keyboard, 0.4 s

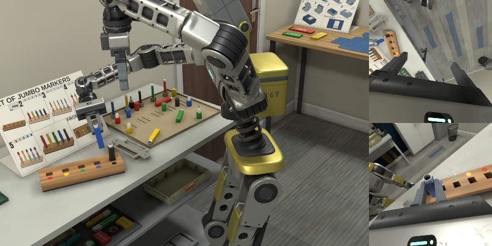R -354 775 1422, 32 51 -80, -94 11 -31, 20. L -172 419 1050, 0 100 0, 14 0 -99, 110. Base. Camera 935, -2 47 88, 100 4 0

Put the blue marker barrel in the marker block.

R> a8 f24 s30 k3 q2 j4 x20
